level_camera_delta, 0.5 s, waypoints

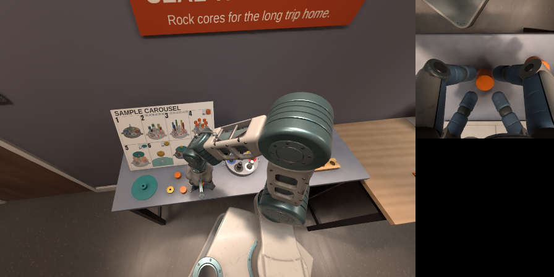R -31 675 238, 0 100 0, -79 0 62, 40, tips 0 -30 157, 29 0 157, 0 29 158, -29 0 158. Base. Head 31 55. Camera 714, 0 82 57, 100 0 0

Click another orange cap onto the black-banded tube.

R500514500500501500501t500500500i500500500m500501500r500500500 B500500500
